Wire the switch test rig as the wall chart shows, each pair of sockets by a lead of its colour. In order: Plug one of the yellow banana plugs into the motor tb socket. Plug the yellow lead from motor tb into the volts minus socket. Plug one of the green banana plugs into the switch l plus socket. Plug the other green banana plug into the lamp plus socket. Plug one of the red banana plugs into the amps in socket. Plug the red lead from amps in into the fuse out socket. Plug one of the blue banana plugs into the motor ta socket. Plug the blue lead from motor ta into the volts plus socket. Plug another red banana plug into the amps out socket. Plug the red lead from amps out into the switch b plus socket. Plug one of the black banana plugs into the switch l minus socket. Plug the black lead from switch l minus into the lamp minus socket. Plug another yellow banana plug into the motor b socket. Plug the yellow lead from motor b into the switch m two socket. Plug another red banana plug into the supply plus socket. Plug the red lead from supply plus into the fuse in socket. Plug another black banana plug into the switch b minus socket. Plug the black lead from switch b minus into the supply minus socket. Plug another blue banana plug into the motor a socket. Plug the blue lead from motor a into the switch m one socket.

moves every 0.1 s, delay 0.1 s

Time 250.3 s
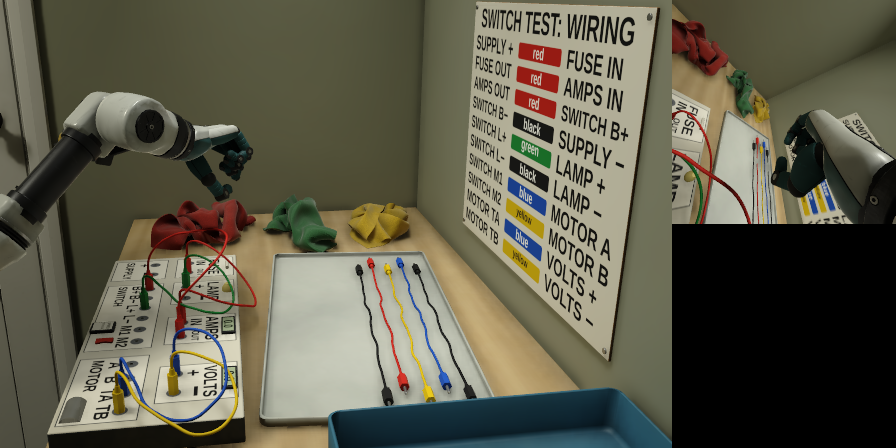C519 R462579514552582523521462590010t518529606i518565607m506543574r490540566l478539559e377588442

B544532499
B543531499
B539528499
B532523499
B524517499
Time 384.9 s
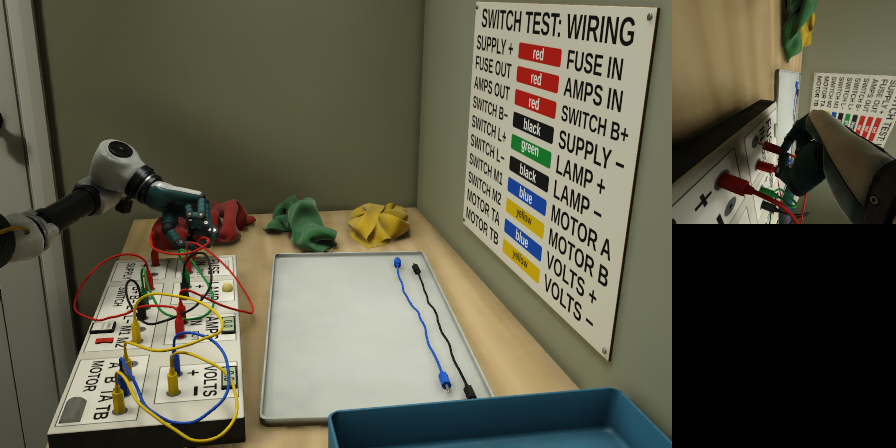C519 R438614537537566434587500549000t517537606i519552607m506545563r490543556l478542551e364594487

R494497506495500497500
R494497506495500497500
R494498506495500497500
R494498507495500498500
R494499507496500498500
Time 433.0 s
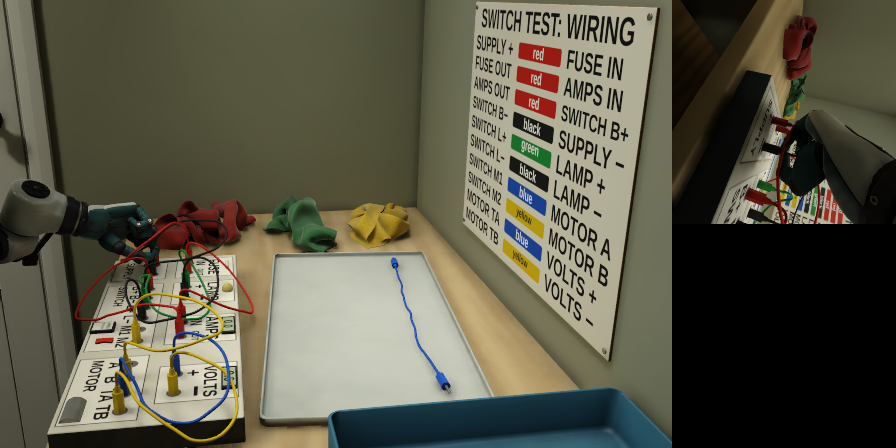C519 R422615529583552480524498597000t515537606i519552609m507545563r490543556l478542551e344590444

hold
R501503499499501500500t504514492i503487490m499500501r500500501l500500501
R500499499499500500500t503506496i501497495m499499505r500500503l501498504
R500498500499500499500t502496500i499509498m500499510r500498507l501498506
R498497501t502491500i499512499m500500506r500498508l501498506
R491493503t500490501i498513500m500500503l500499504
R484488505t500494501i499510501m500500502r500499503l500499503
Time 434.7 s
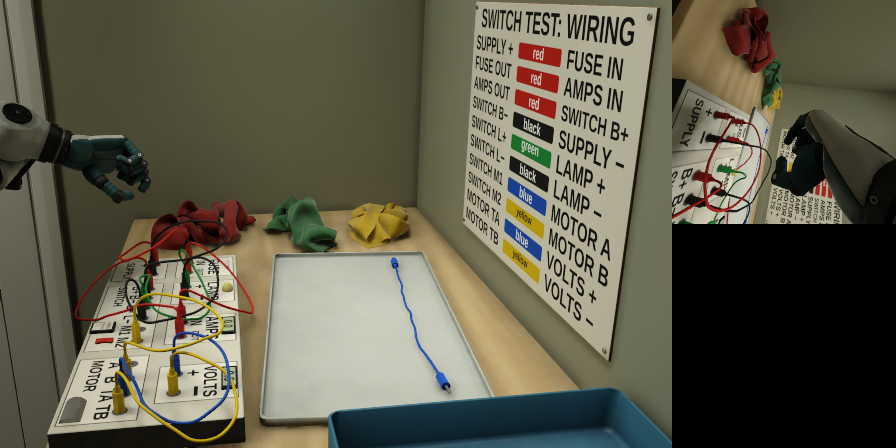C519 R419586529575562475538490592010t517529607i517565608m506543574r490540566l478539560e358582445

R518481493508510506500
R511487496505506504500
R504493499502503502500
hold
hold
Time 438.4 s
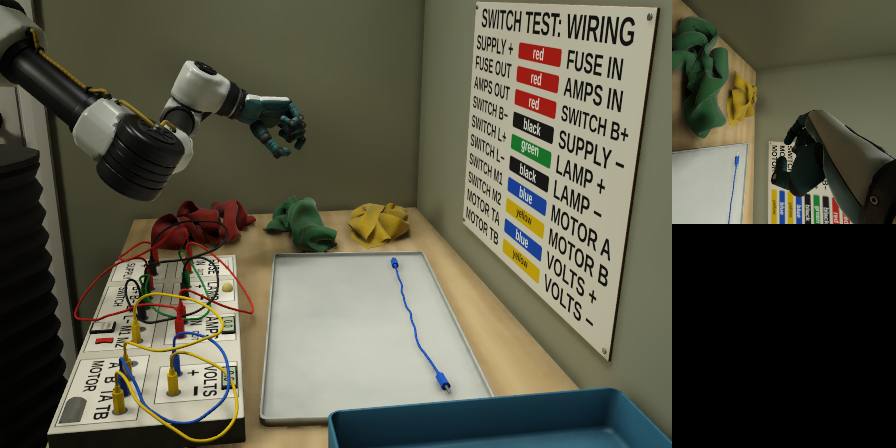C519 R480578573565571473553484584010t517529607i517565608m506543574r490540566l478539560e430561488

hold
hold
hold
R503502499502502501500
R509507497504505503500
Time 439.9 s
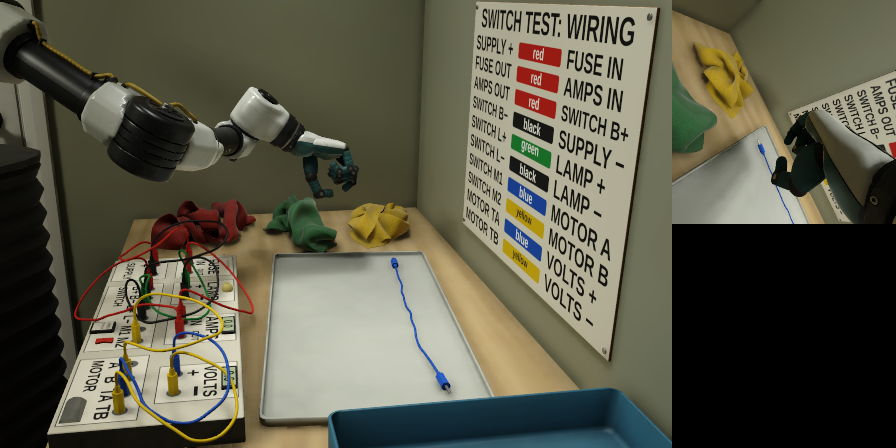C519 R502599564533592479585481549010t517529607i517565608m506543574r490540566l478539560e434554487

R524519490511513507500
R524520489510514507500
R524520490510514508500
R524519490510513508500
R524519490511513508500
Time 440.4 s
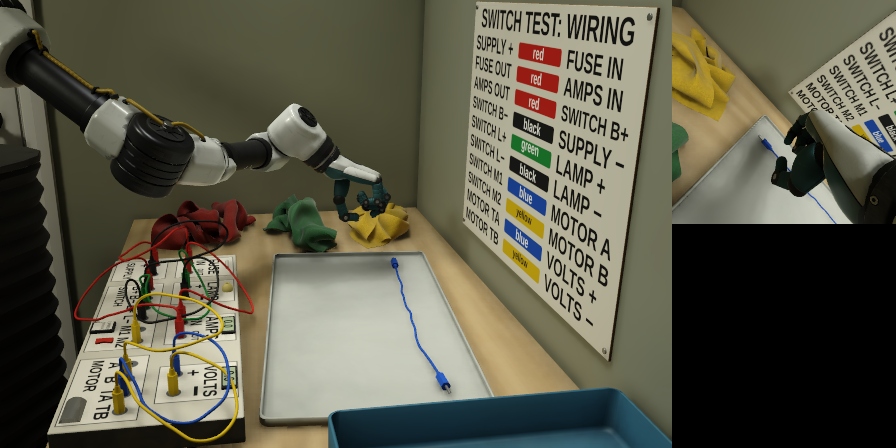C519 R514610560515598491596487524010t517529607i517565608m506543574r490540566l478539560e432561493

R524519489510513507500
R523518490510513507500
R520516491509512506500
R515511493507509504500
R509507495504506503500
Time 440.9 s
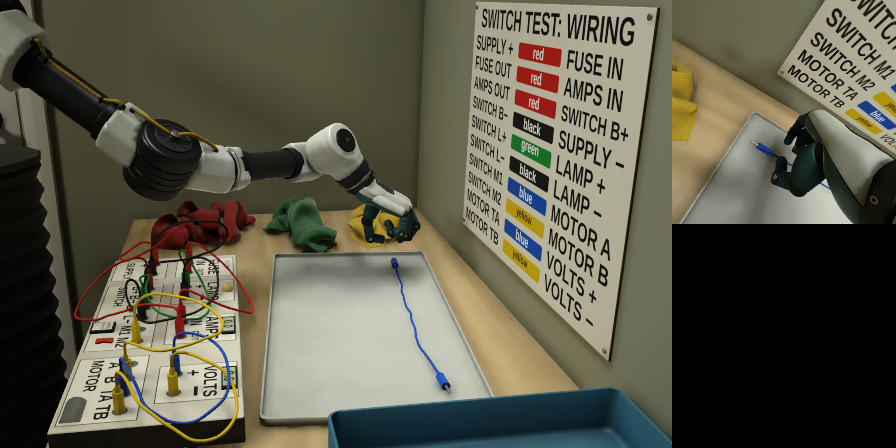C519 R526620555501600507600499500010t517529607i517565608m506543574r490540566l478539560e433566506

hold
R500499499
hold
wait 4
R498497499
hold
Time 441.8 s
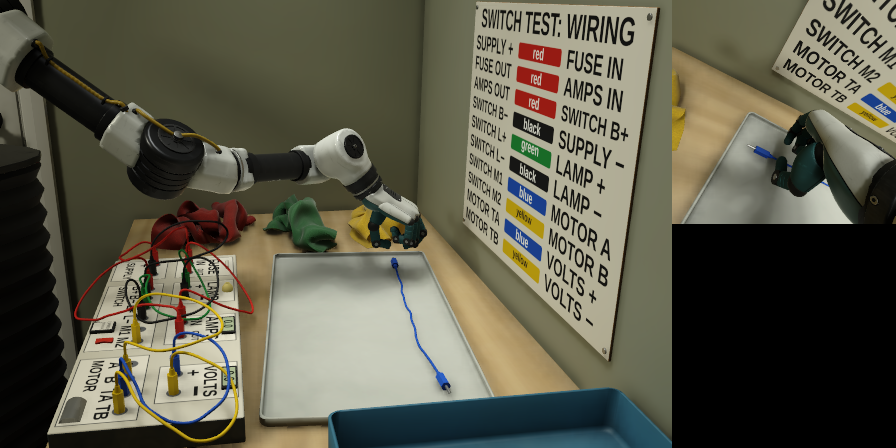C519 R528621555500600508600500498010t517529607i517565608m506543574r490540566l478539560e433566508

hold
R498498499
hold
hold
R499505501501498500500
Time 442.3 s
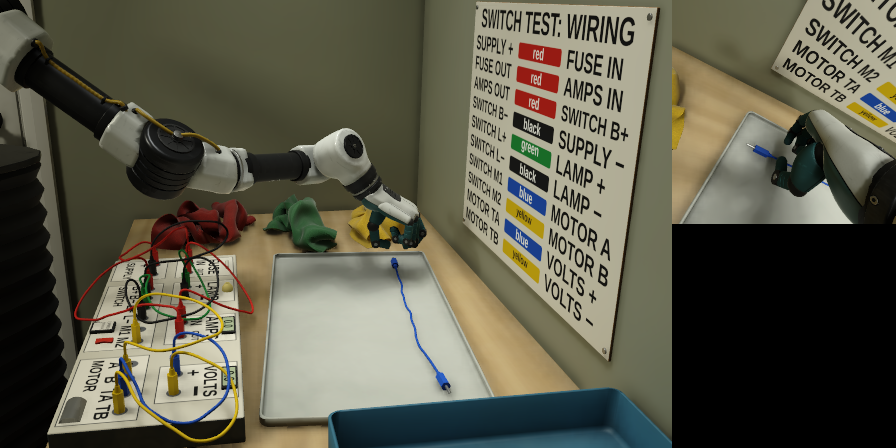C519 R527621554500600508600500498010t517529607i517565608m506543574r490540566l478539560e433566507

R499512503501497500500
R498518504501496500500
R498517503500496500500
R498515502
R498511500
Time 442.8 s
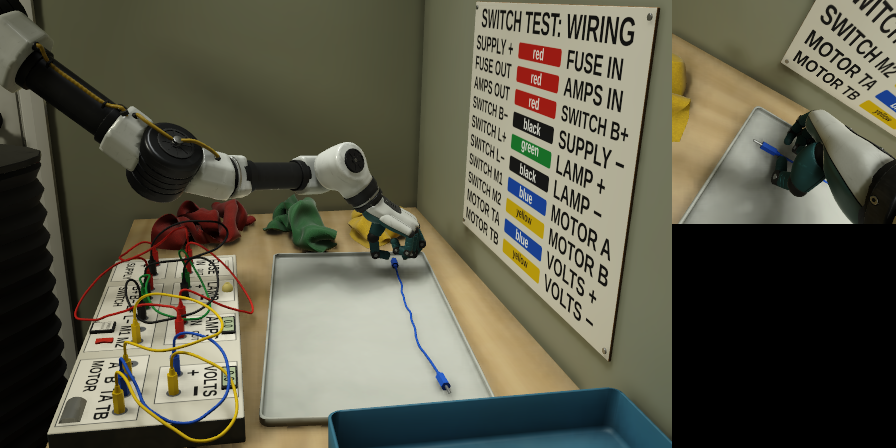C519 R527628556499600509600500503010t517529607i517565608m506543574r490540566l478539560e432568511

R498507500
R499504499
hold
hold
R498498500
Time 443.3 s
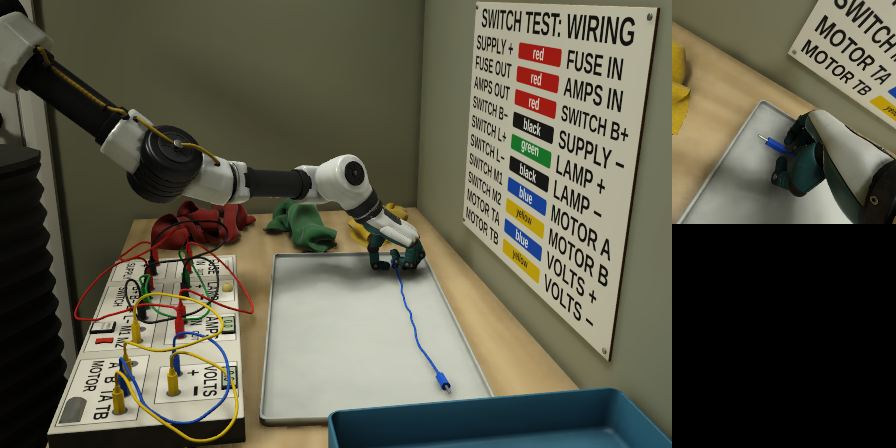C519 R527632556499600509600500504010t517529607i517565608m506543574r490540566l478539560e431570515

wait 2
Rt500504500i501495500
hold
Ri500495500
Rt500502500i500495500
Rt500502500i500495500
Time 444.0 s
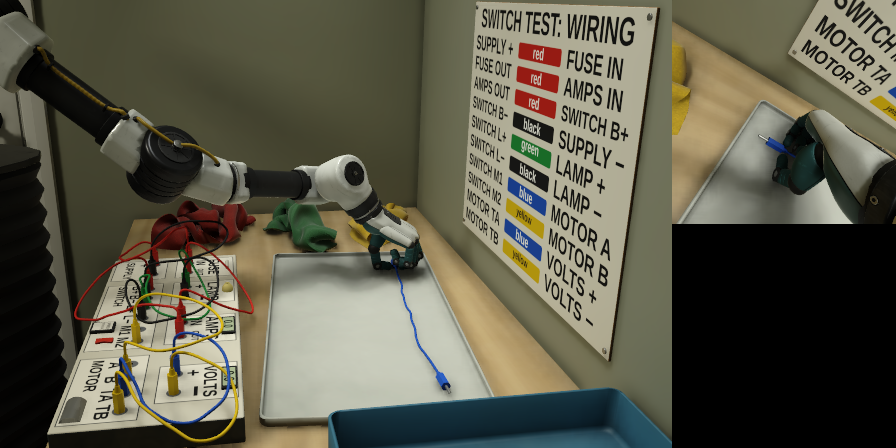C519 R527632556499600509600500504004t517533607i518560608m506543574r490540566l478539560e431570515

Rt500498500i501495500
Rt500496500i501495500
Ri501495500
Rt500503499i500498499
Rt501510496i501495496m500500497r500500497l501500498
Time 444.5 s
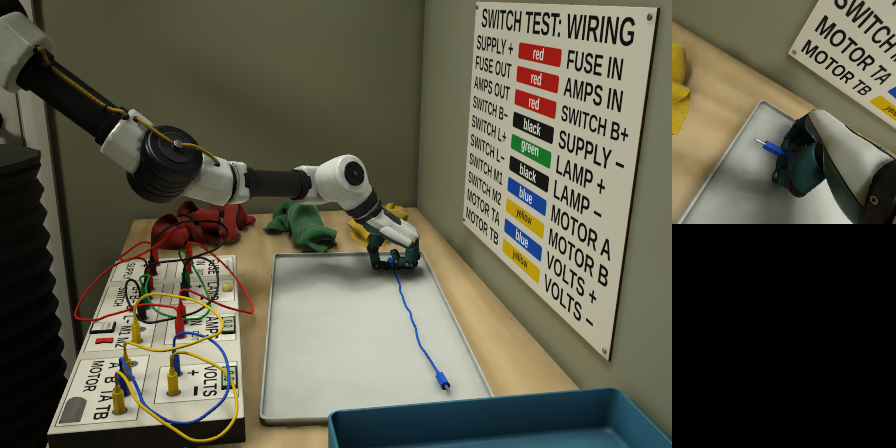C519 R527632556499600509600500504002t517531607i519552608m506543574r490540566l478539560e431570515

Rt501513494i501492494
Rt501507497i501496497m500500497r500500497l501500497
R498496500i499495498m500500497r500500497
R498494500m500500497l501500497
R499491499t501506497m500500497r500500497
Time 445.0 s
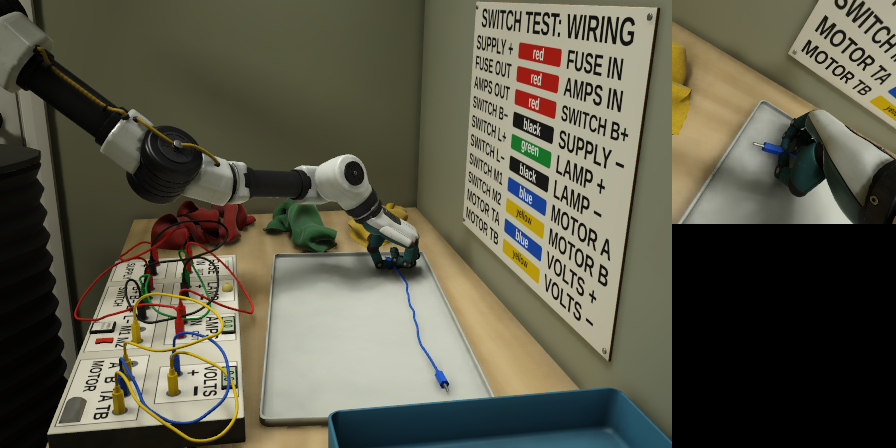C519 R527632556499600509600500504000t517536605i520552607m506544569r490540562l479539556e431570514

R499490499t501507497i500494496m500500497l500500498
R498486499i501493496m500500497r500501497l500500498
R498480500t502508497m500500497l500500498
R498478500m500500497r500501498l500501498
R498480500i502492496m500501498r500501498
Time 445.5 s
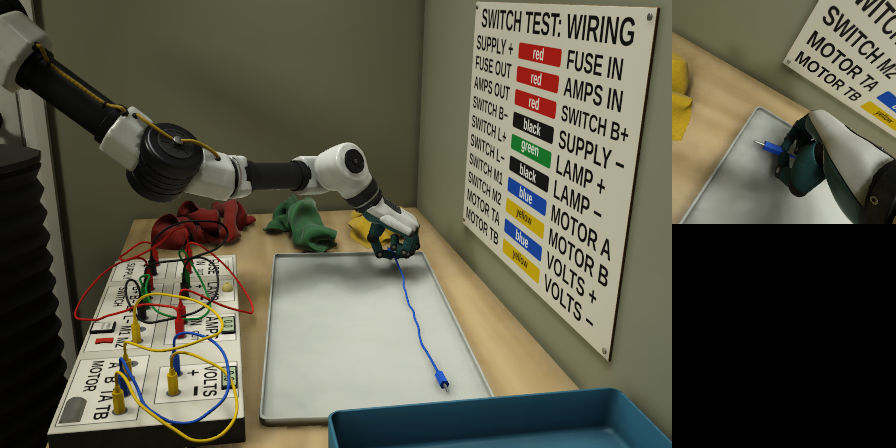C519 R527626556500600509600500504000t517537606i519552607m507544565r490541558l479539553e432568511

R498487499t502509496l500501499
R499492499i502492495m500501499r500501499l500501499
Rt502510495i502491494
Rr499501499l500501499
hold
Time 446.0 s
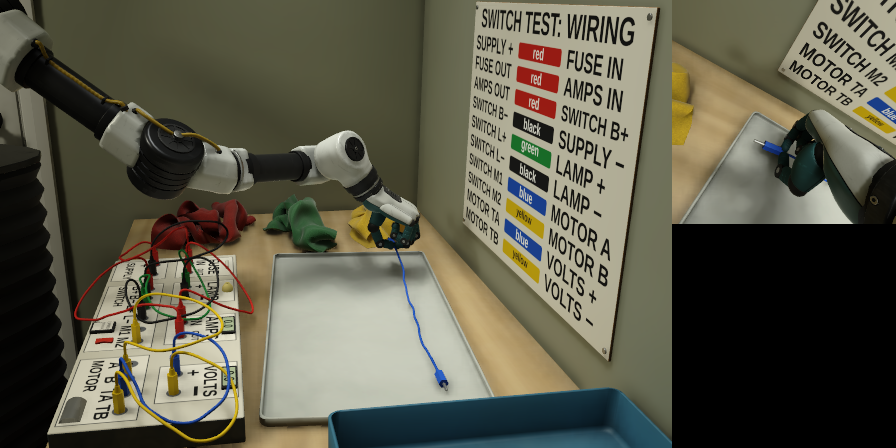C519 R527622556499600509600500504000t517537606i519551608m507545563r490542556l478541551e433566508

R499497500t502511495
R499491500498498498500i502490494r500501500
R500484500494496497500
R501474500490493495500t502511494
R502467501488491493500
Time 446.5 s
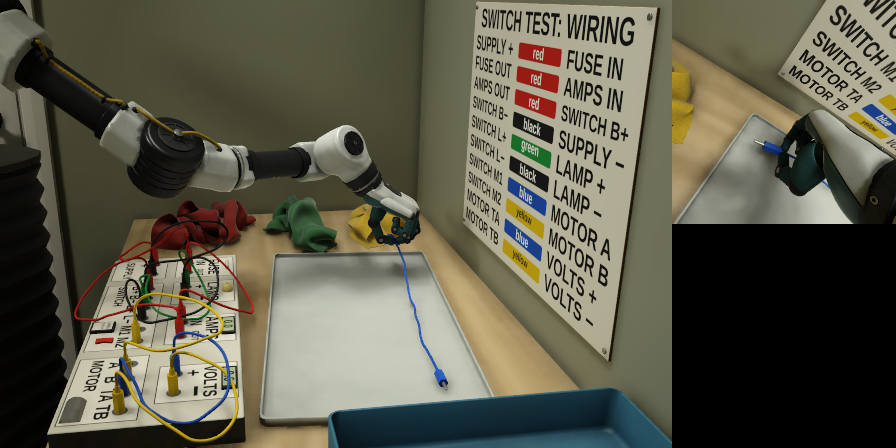C519 R528618556502600504600498507000t517537607i519551608m507545563r490543556l478542551e433565507

R502463501486490493500t502512494i502489493
R501464501485490493500t502512493
R502462501485490493500
R502464501486490493500
R502463501486490492500t502509496i501492495m500500501l501500501
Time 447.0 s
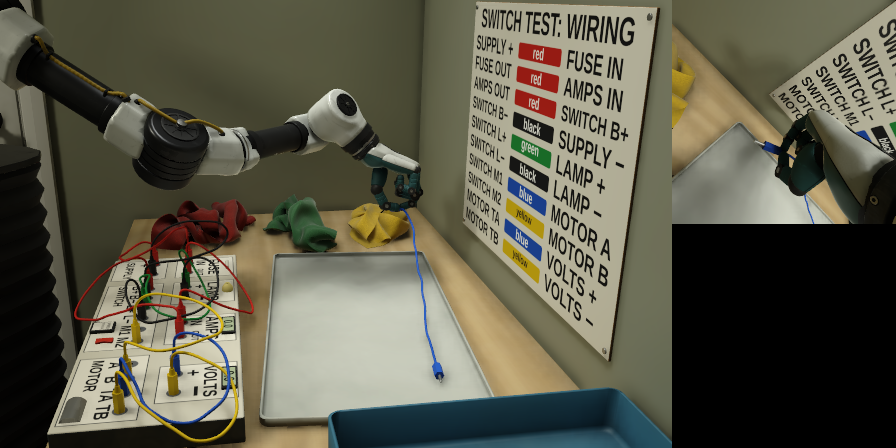C519 R530601555515597481596490526000t517537607i520551608m507545563r490543556l478542551e436562506

R502463501486490492500t501505497i500495497m500500502r500499502l501499502
R502463501485490492500t501505498m500499504r500498503l501499503
R501464500485491493500
R501464501486490493500i501495497m500499504r500499503l500499503
R502463501486490493500
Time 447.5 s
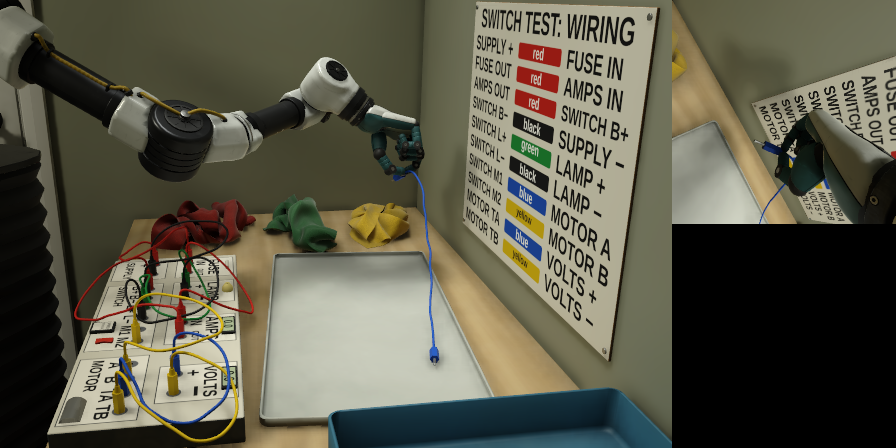C519 R532583555533587462588486545000t517537607i519551608m507544566r490541559l479541554e438559507

R502464501486490493500
R501464500485490493500r500500501
R501465501486491493500
R501469501487492493500
R501476501491493495500
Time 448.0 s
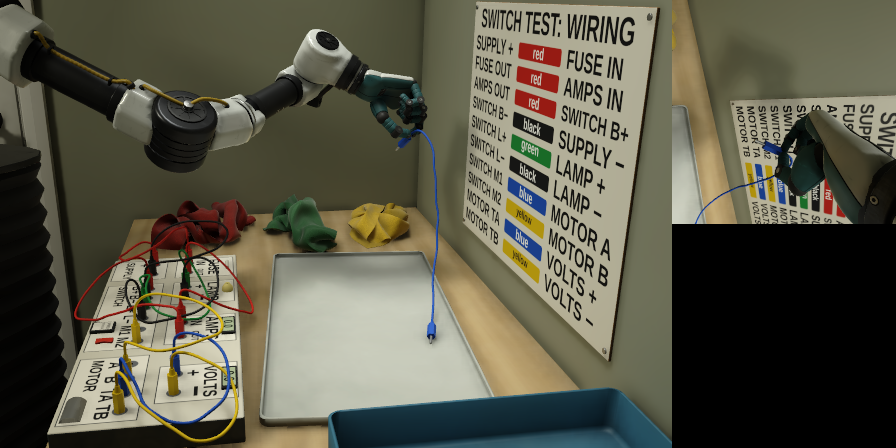C519 R534566555550571450578489562000t517537607i519551608m507543569r490541561l478540556e440555508

R500483500494495496500
R499490499497498498500
hold
hold
hold
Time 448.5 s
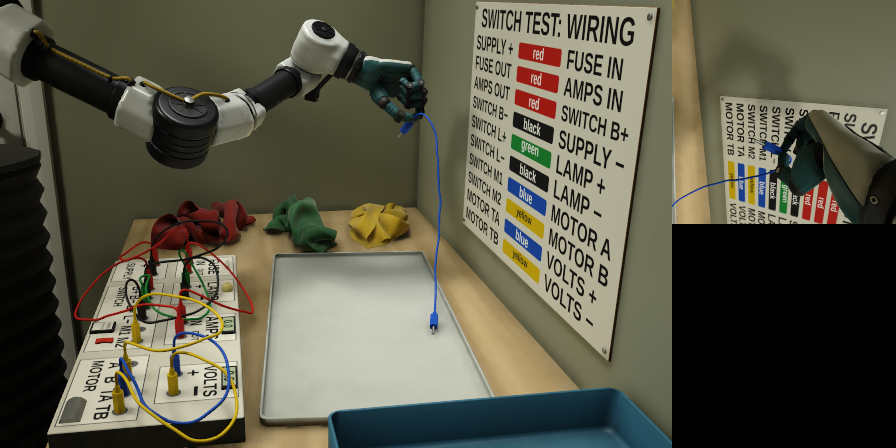C519 R535560555556564447574491567000t517537607i519551608m507543569r490541561l478540556e440554507

hold
hold
B496498499
B489496496
B482494493
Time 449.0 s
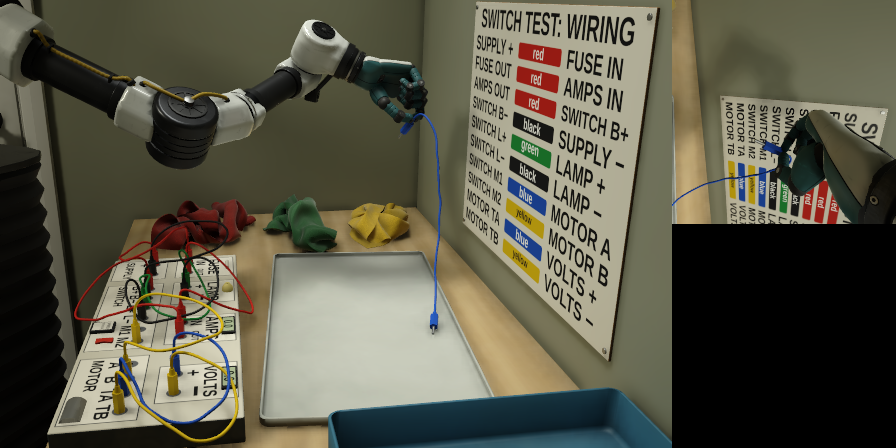C519 R535560554555564447574491567000t517537607i519551608m507543569r490541561l478540556e440554507

R498497495 B475491491
B469488489
B463487486
B458486484
B454484483
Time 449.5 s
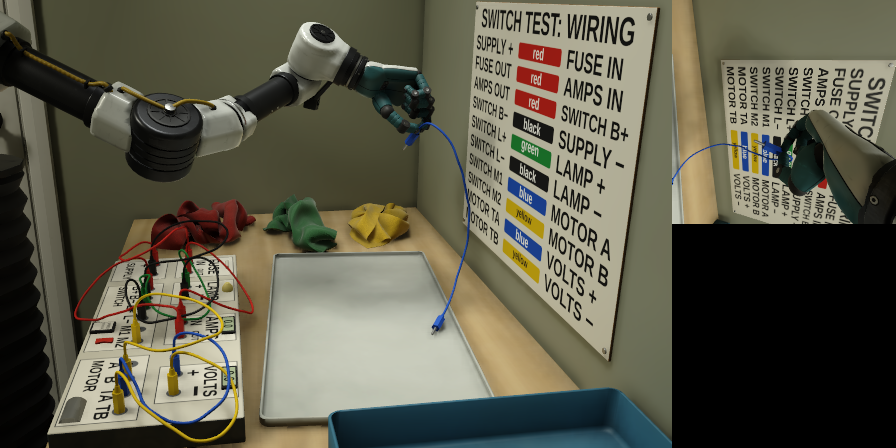C519 R535560528553564445577491564000t517537607i519551608m507543569r490541561l478540556e438553486

B452482482
B450482482
B449482482
B449482481
B451483481
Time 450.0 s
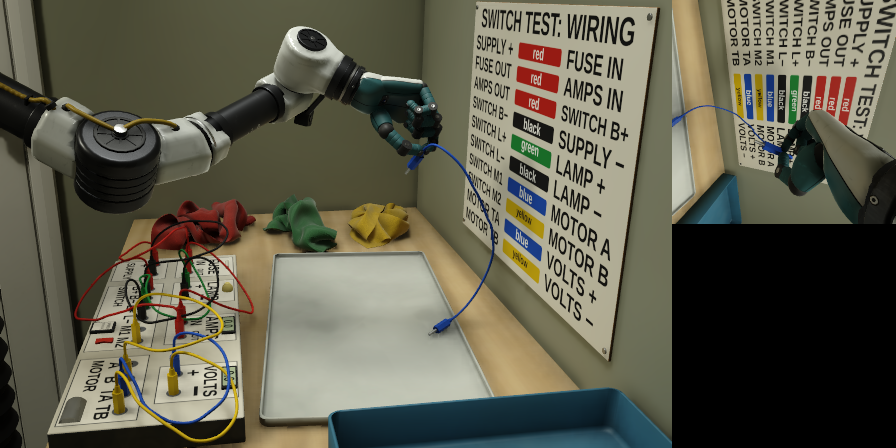C519 R532560485549564441581491558000t517537607i519551608m507543569r490541561l478540556e433554452

B454484483
B456484484
B462486486
B467488487
B473490490
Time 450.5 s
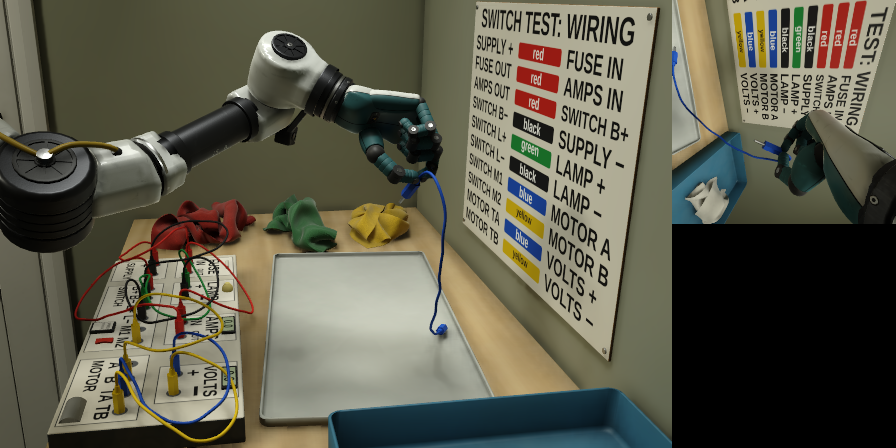C519 R526560447546564439584491553000t517537607i519551608m507543569r490541561l478540556e425554419

B479492492
B486495495
B493498498
hold
hold
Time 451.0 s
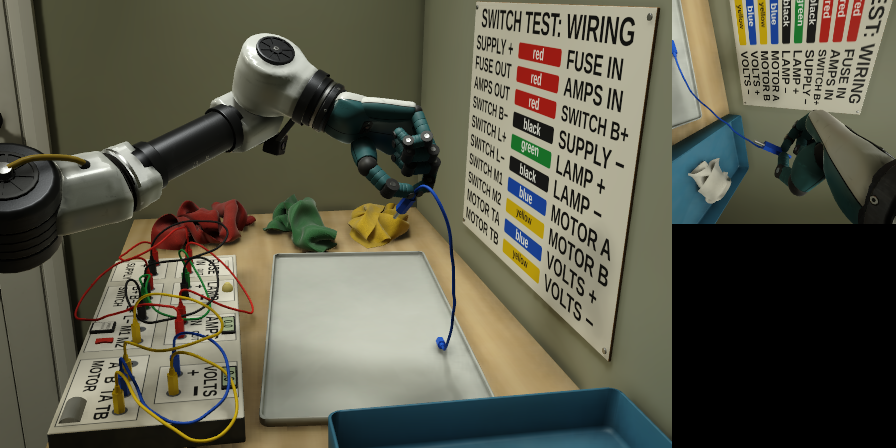C519 R523560434544564438585491551000t517537607i519551608m507543569r490541561l478540556e421554406

hold
hold
hold
hold
hold
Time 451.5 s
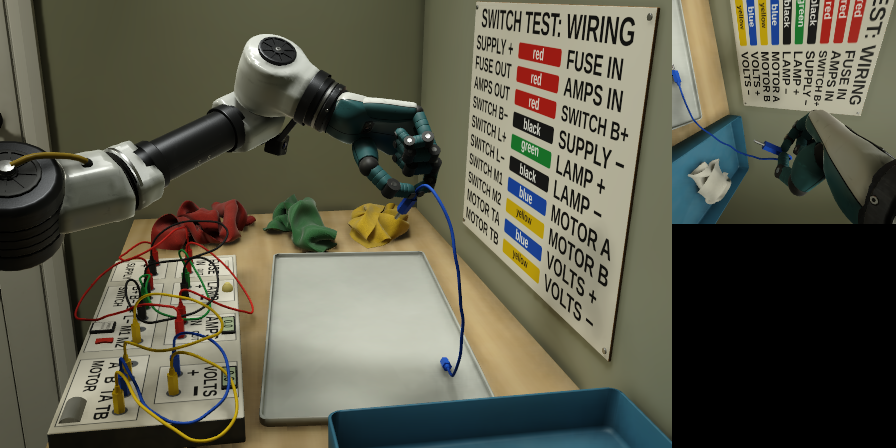C519 R524560434544564438585491551000t517537607i519551608m507543569r490541561l478540556e421554406

hold
hold
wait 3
R494494510500499500500
R490490521499498499500
R484485535498497499500
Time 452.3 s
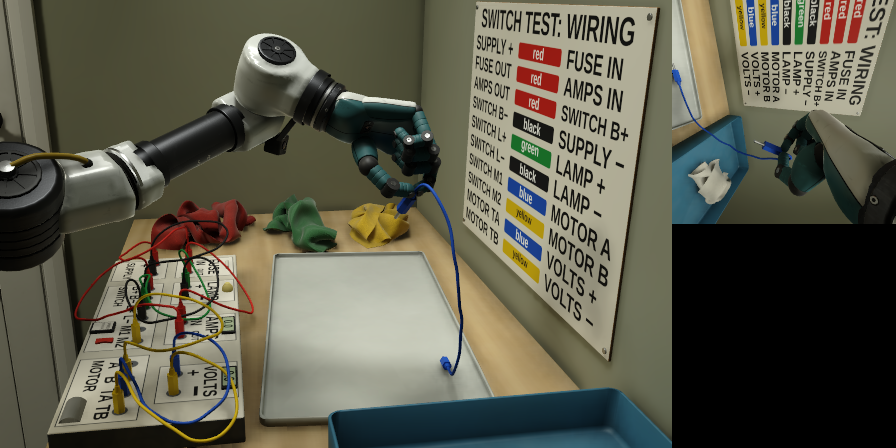C519 R523560436545564438585491552000t517537607i519551608m507543569r490541561l478540556e421554407

R480483545497497499500
R477480551497497499500
R477480552497496499500
R477480551497496499500
R477480550497496499500
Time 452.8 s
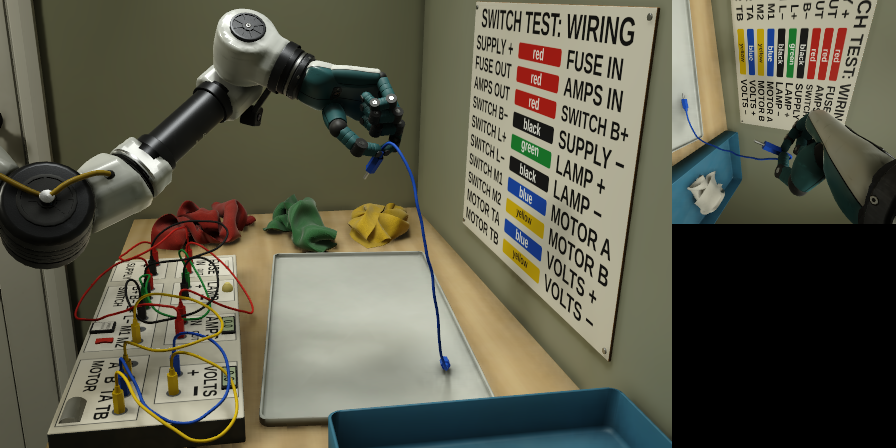C519 R514552457549561438582492557000t517537607i519551608m507543569r490541561l478540556e420564430

R477480550497496499500
R477479550497496499500
R477480550497496499500
R477479550498496499500
R477480550498496499500
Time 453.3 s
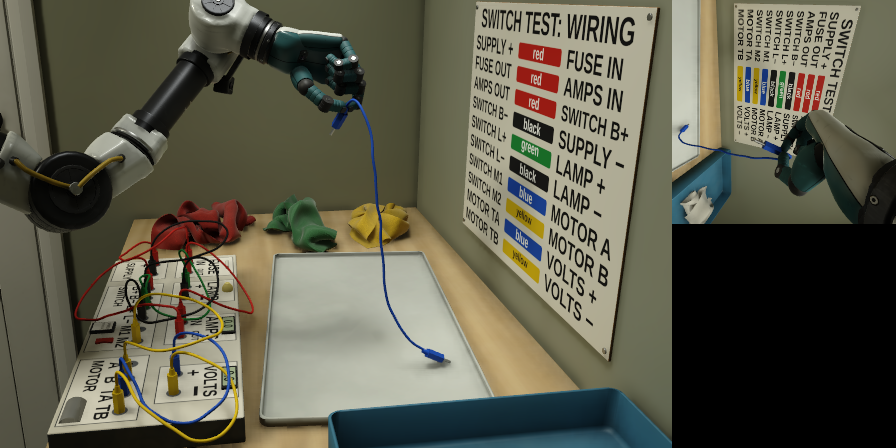C519 R504542483554557439577494563000t517537607i519551608m507543569r490541561l478540556e413565459

R478480549498496499500
R478483542497497499500
R478486531497497499500
R478493510498497499500t501507497i501494497
R479499490499497499500
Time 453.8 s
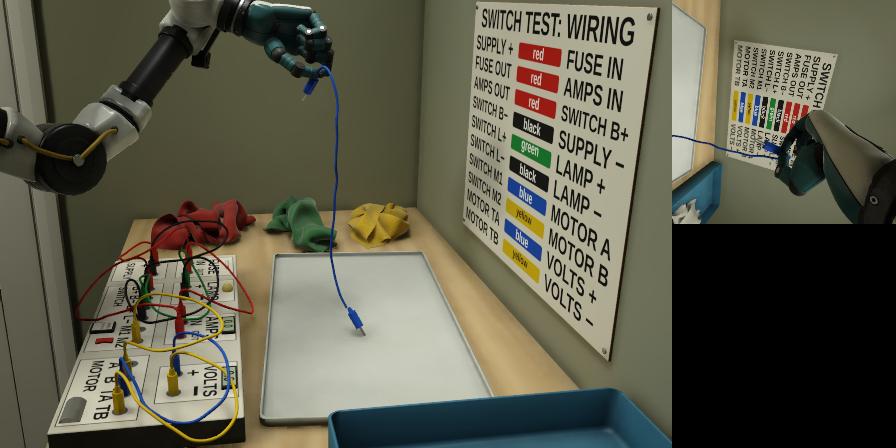C519 R493534505559554440573496568000t517537607i519551608m507543569r490541561l478540556e404559479

R479506471499497499500t502508496i502493496m500501499r500500499l501500499
R480510460498498499500
R480512454498498500500
R480512454499498500500t501507496m500500499r500501498l500501499
R480512454499498500500t501505497i496496497r500500499
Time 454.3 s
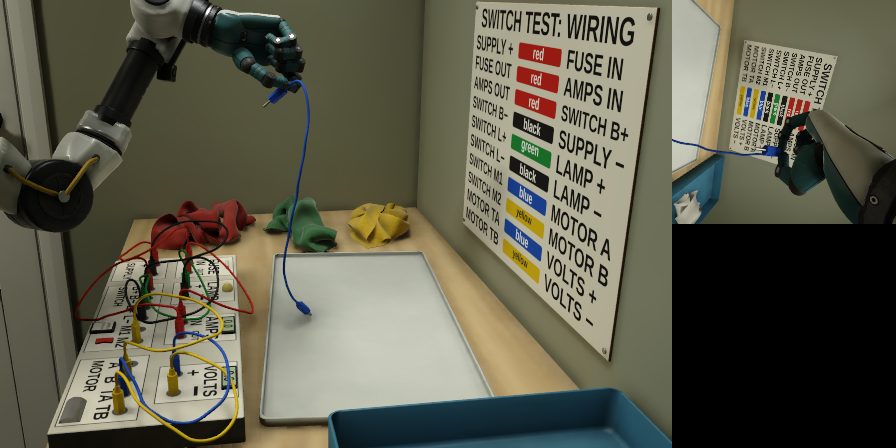C519 R484538492563551441570496571000t517537607i524550608m507544568r490541561l479540555e402571468

R481513454499499500500m500499501r500500501l500500501
R485517457498499500500
R489521460498499499500
R494527465498498499500t502507497i502494496l501500500
R499532469
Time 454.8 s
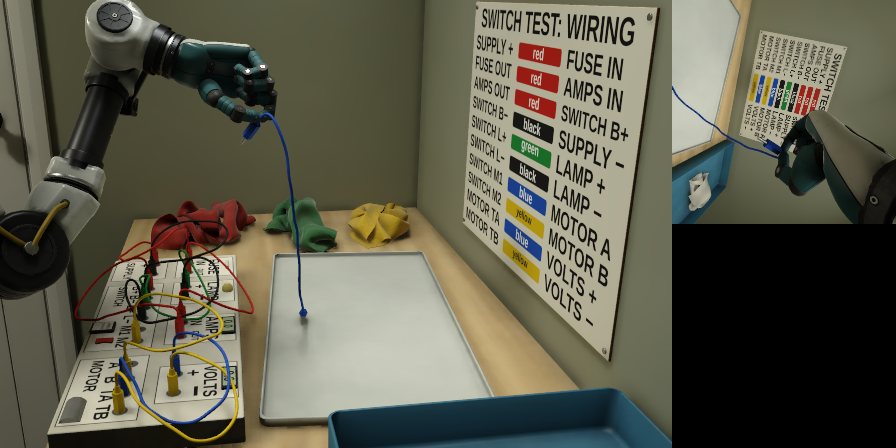C519 R476546470565549442568497574000t517537607i519551608m507543568r490541561l478540555e406580435

R504539474499498500500t502508496i501492495m500501499r500500499l500500499
R508543478499498500500
R511547480498497500500t502509495m500501498r500501498l500501498
R512547481t502510495i502491494r500501498
R512547482499498500500
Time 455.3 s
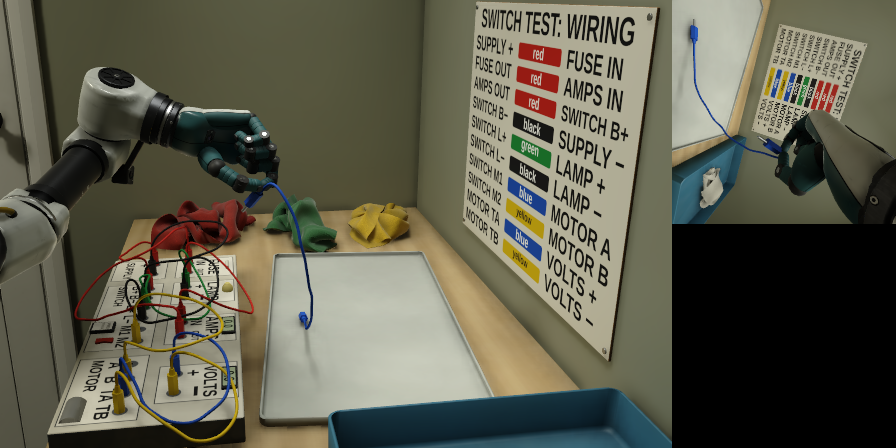C519 R479567456568547443565499576000t517537607i519551608m507544567r490542560l478540554e409563392

R511544483499498500500t502511494i502490493m500500498r500500498l500500499
R509534487499498500500
R505521492t502512493i502489492m500500498l500500499
R502510497
Rt502513493i502488492m500500499r500501499l500501499
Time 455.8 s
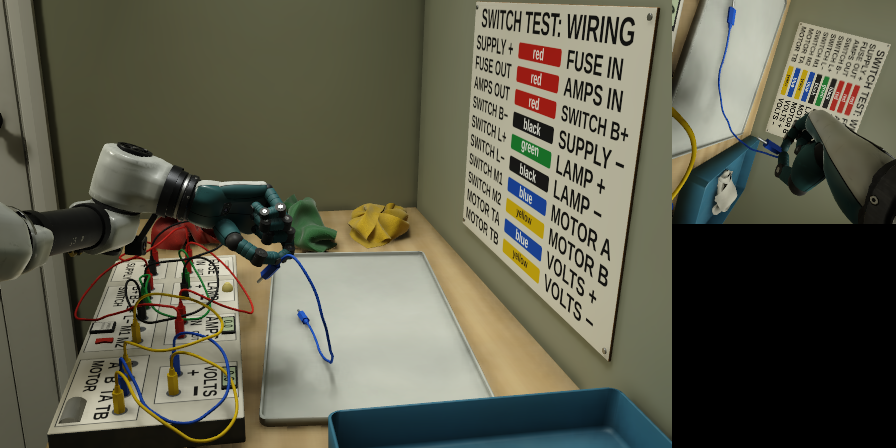C519 R485586448570545444562500578000t517537607i520551608m507545564r490542557l478541552e408553382

hold
hold
hold
hold
R500498502
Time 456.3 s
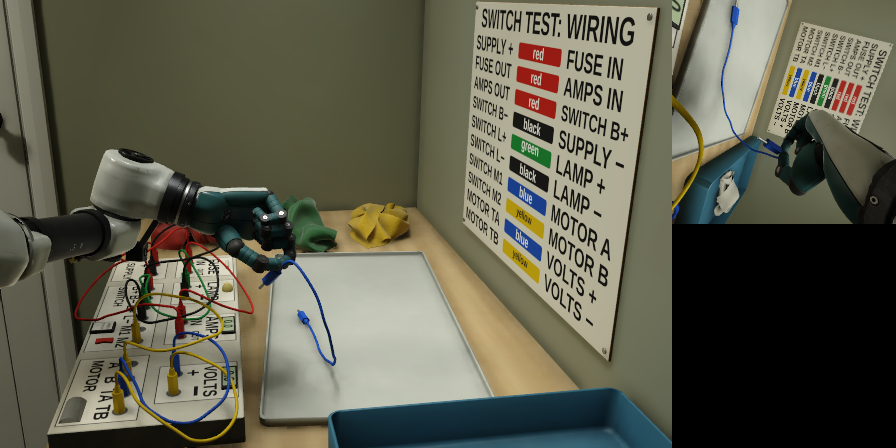C519 R485587448570546444562500578000t517538607i519551608m507545564r490543557l478542551e407554382

hold
R500499502
hold
hold
hold
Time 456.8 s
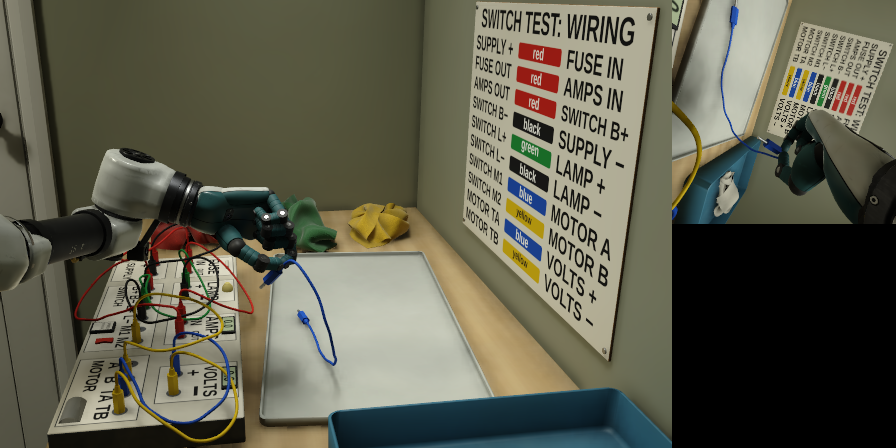C519 R485587448569546444562500578000t517538607i519551608m507545564r490543557l478542551e406556383

B498502500
B491510500
B482520500
B475529500
B469535500
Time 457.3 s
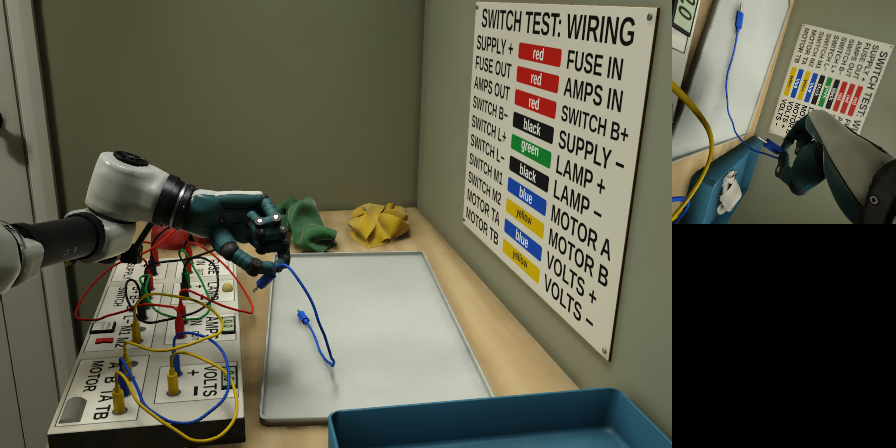C519 R481588447569546444563501578000t517538607i519551608m507545564r490543557l478542551e401556382

B466538500
B466538500
B470534500
B476527500
B485517500
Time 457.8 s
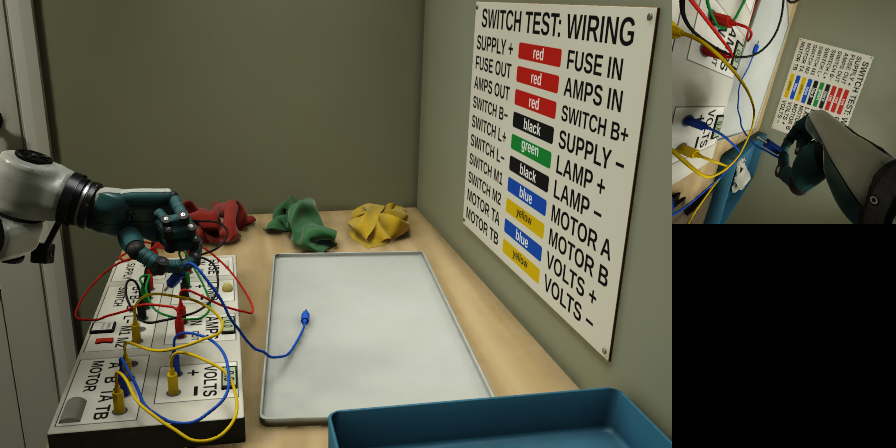C519 R453586444570545445562500578000t517538607i519551608m507545564r490543557l478542551e375556379

B494507500
hold
hold
hold
hold
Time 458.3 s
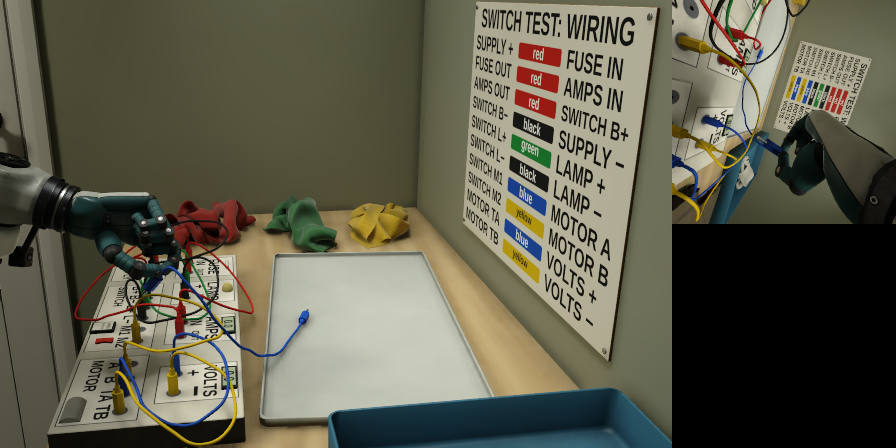C519 R449588443569546444562500578000t517538607i519551608m507545564r490543557l478542551e369556378

hold
hold
hold
hold
R499511501
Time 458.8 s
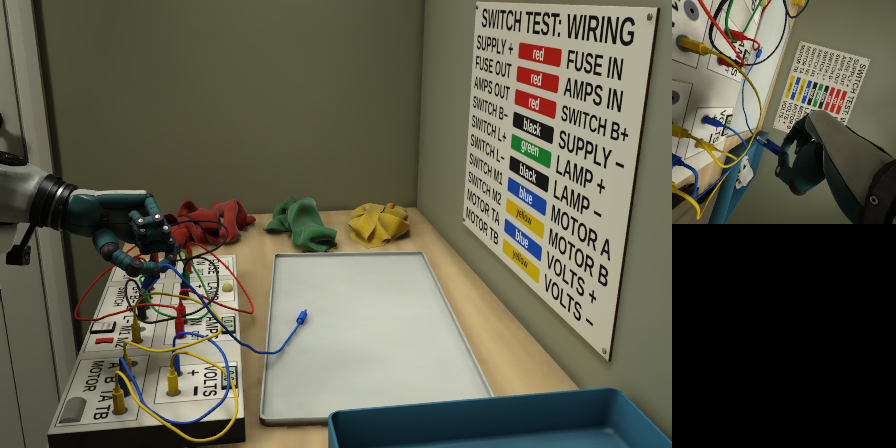C519 R448587443570546444562500578000t517538607i519551608m507545564r490543557l478542551e369556378

R497522502
R492531505
R489530507
R487529508
R488525507
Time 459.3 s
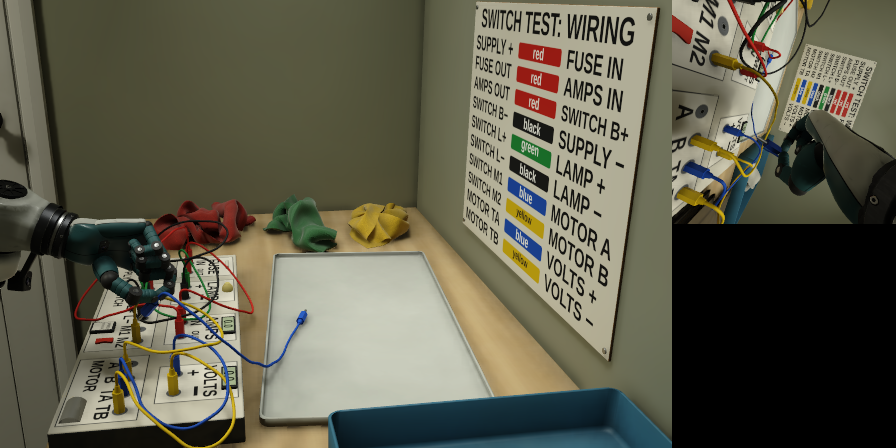C519 R446598445569546444563500578000t517538607i519551608m507545564r490543557l478542551e358574384

R490519506500499500500
R493512504
hold
hold
hold
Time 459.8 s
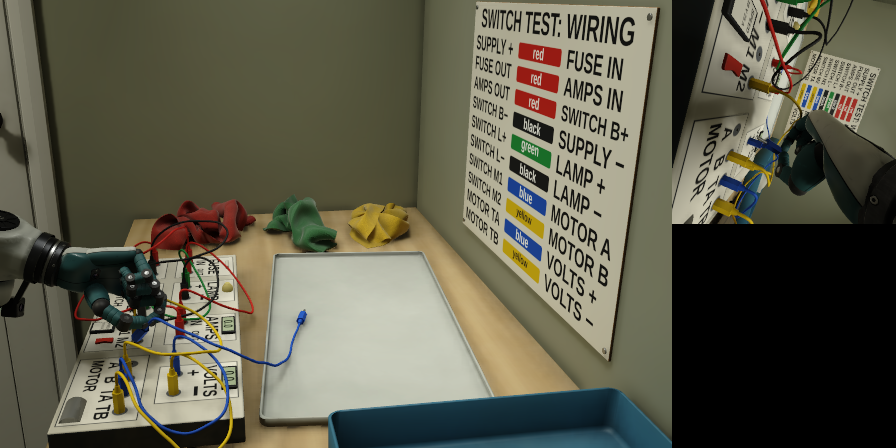C519 R442607447570545445562500579000t517538607i519551608m507545564r490543557l478542551e350582389

hold
R499499500
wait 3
R498503501497500496500
R497508502493501492500
R496512503492501490500
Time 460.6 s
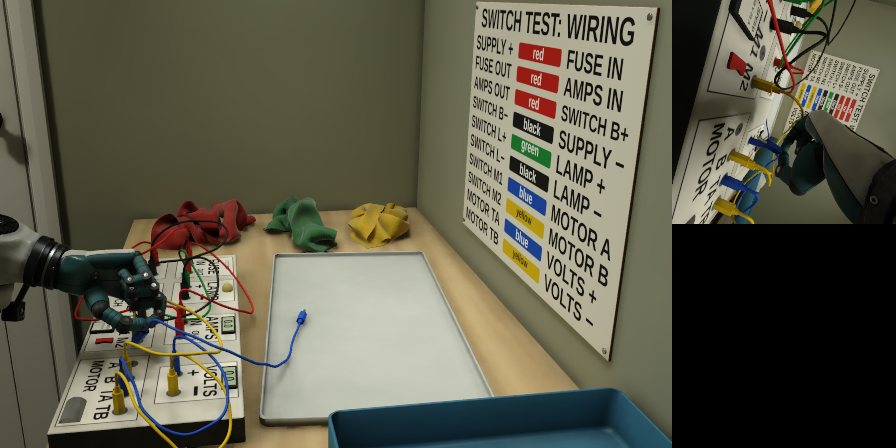C519 R442608447571542444562500578000t517538607i519551608m507545564r490543557l478542551e349583389

R496511504494500492500
R497509503496499495500
R499506502
R499504501
R499503500
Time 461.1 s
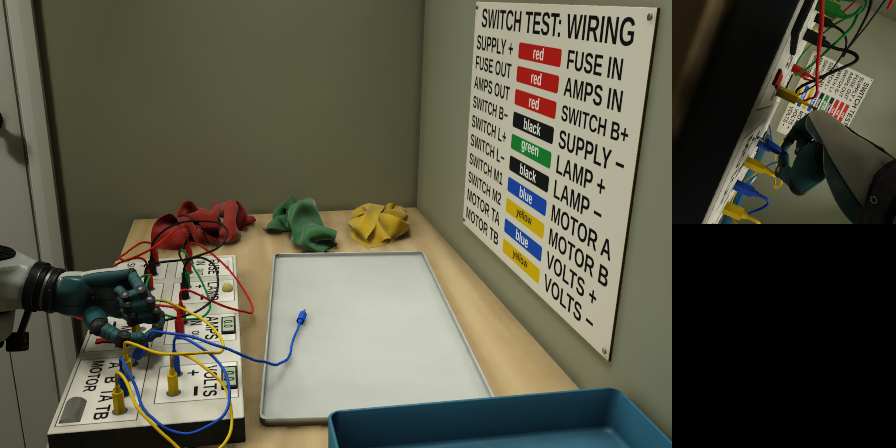C519 R441612448575530441562500578000t517538607i519551608m507545564r490543557l478542551e342589395

hold
R498500501
R497498502502500502500
R495496503504500504500
R493496503504500506500
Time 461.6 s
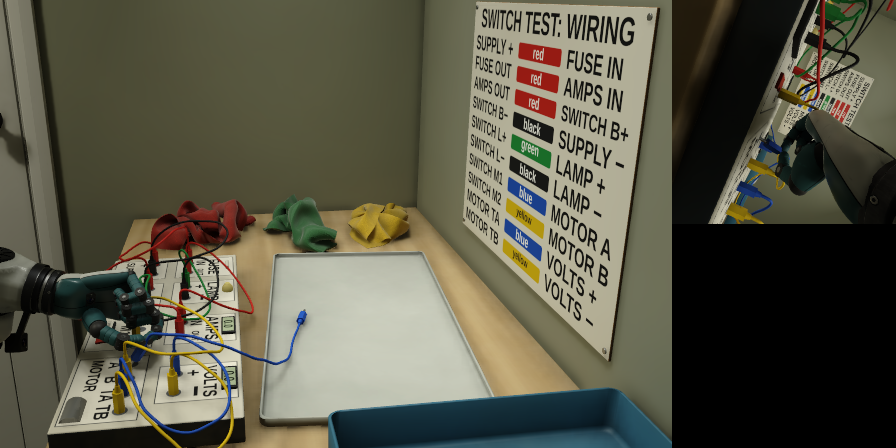C519 R440613448574533441562500578000t516538607i519551609m507545564r490543557l478542551e342589395

R493496503504500506500
R493497504504500506500
R493498504504501505500
R492499504504501505500
R493500503505500506500
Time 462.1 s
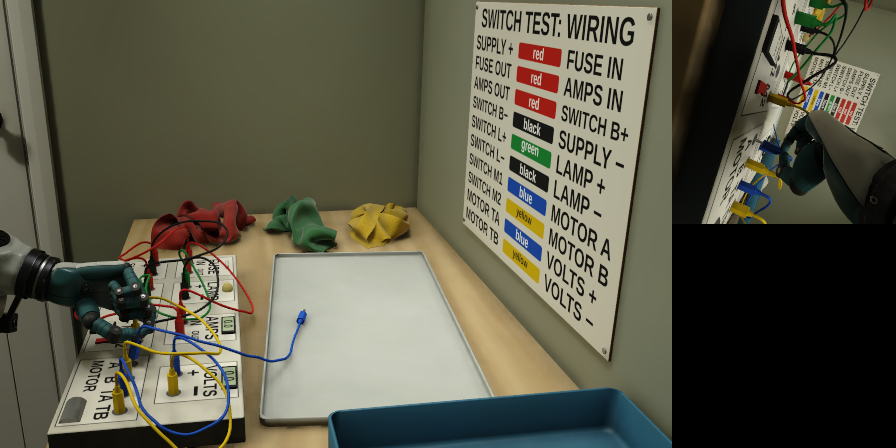C519 R437612449570543444562500578000t515538607i519551609m507545564r490543557l478542551e343588393

R493501503505500506500
R493501503504500506500
hold
R497501501501500502500
hold
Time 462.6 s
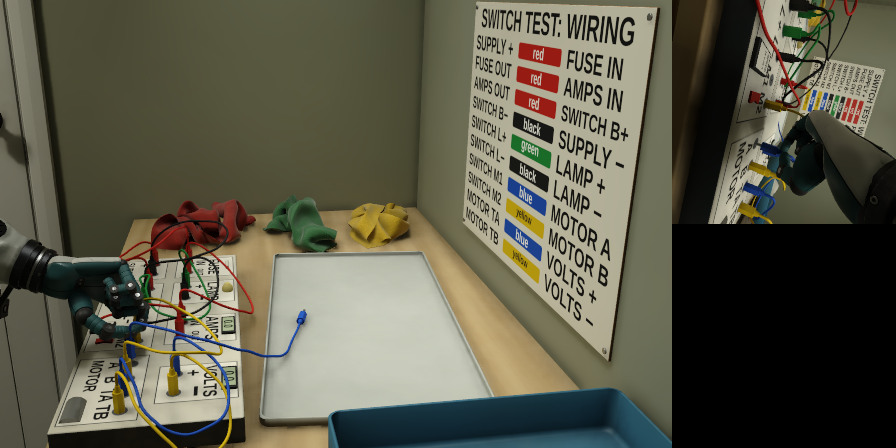C519 R434612451567552447562500579000t515538607i519551609m507545564r490543557l478542551e343587392

hold
hold
hold
R499504500t505516490i504485488m500501499r499500499
R499507499t505517489i504484488
R499509498
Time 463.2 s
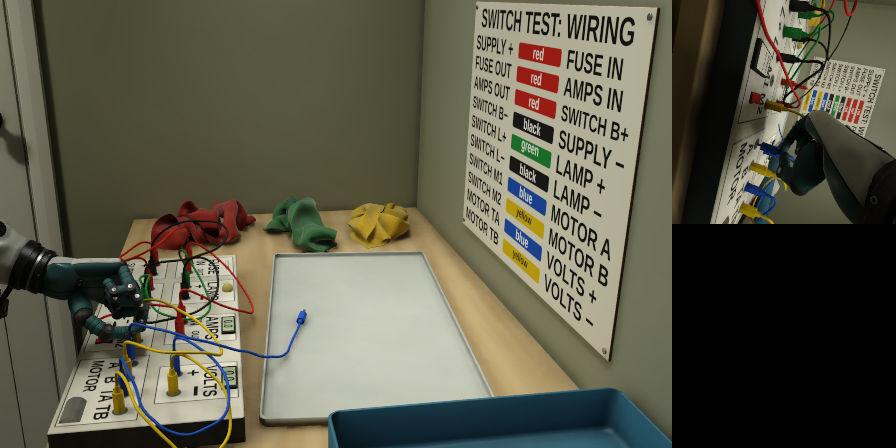C519 R434613451567553447562500579000t515538607i519551609m507545563r490543556l478542551e343587392

R499509498
R499510498
R499512497
R499511497
R499511497
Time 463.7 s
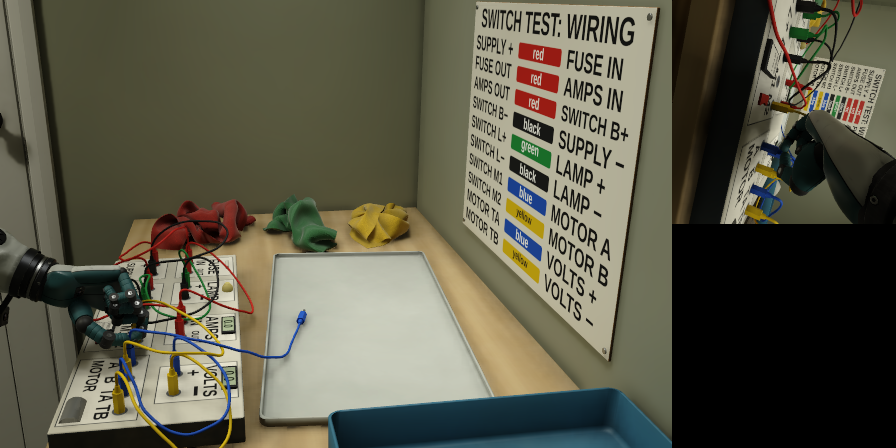C519 R434615451567552448562499579000t514538607i519552609m507546563r489543556l478542551e342588392

hold
R499509498
hold
hold
R500504498t505514492i503486489m500499501r500500501
R500499498500500500500t504505496i501496494m500499504r501498503l500499501
